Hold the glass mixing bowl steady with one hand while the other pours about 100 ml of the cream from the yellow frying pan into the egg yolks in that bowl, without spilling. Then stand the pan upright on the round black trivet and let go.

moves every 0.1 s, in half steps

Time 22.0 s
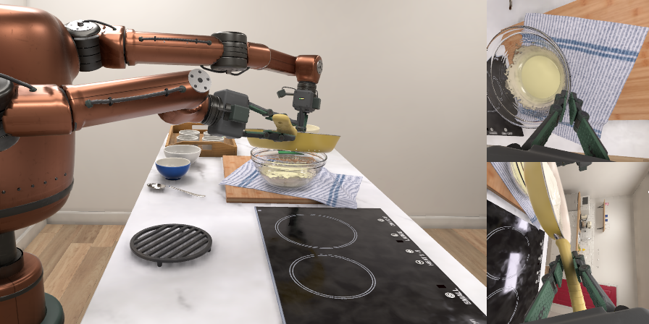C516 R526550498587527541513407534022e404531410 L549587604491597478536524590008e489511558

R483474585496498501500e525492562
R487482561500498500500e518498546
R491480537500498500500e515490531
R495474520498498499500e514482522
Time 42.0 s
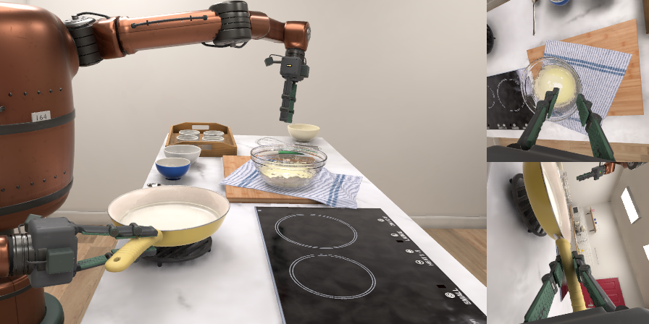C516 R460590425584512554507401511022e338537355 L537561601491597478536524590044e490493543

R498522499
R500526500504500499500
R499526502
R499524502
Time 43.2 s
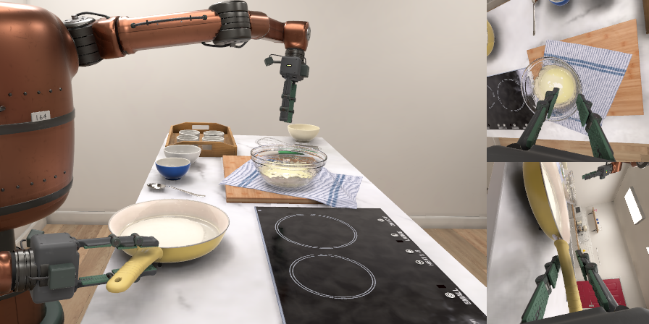C516 R459598425583513554507401514044e339541357 L537561601491597478536524590044e490493543

hold
hold
hold
hold
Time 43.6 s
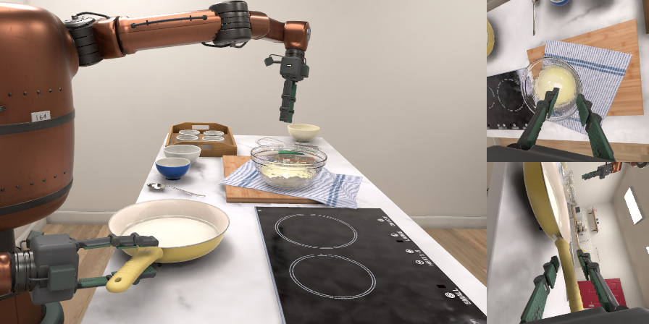C516 R459598425583513554507401513045e339541357 L537561601491597478536524590044e490493543

hold
R501502498
R501504498
hold
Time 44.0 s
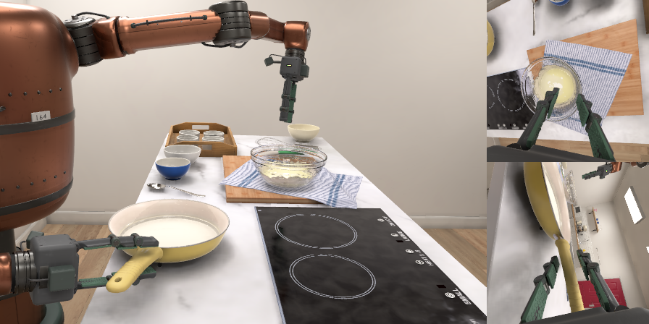C516 R459598425583513554507401513045e339541357 L537561601491597478536524590044e490493543

R500502500
hold
hold
hold
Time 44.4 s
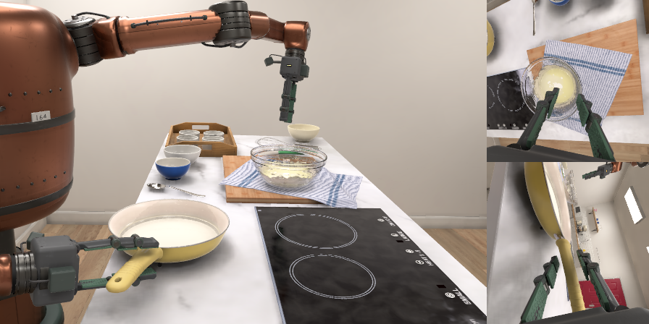C516 R460599425583513554507401513045e339542357 L537561601491597478536524590044e490493543

R484496490
R467494480
R443490463
R425486453
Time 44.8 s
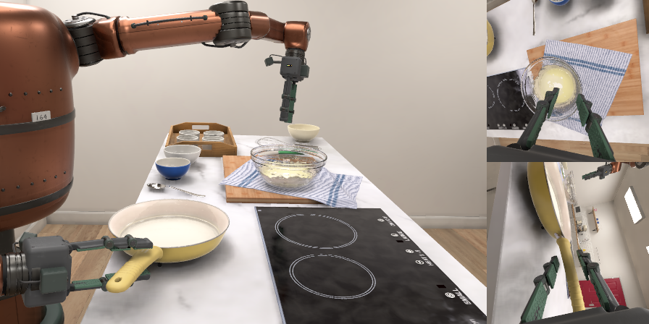C516 R456598423583513553507401513045e336540356 L537561601491597478536524590044e490493543

R420472449e433444473
R423456452
R442434461
R459420473
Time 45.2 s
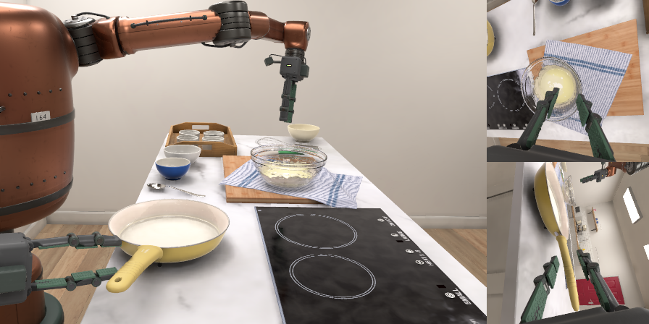C516 R444593415584514553507401513045e325531352 L537561601491597478536524590044e490493543

R474418483
R482430490
R489454494
R494476498
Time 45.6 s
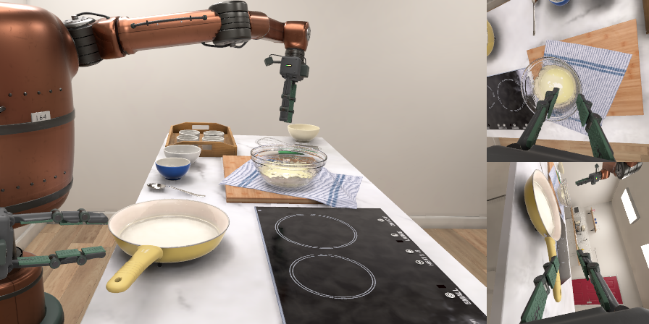C516 R441582413584513553507401514045e320522350 L537561601491597478536524590044e490493543

hold
hold
hold
hold
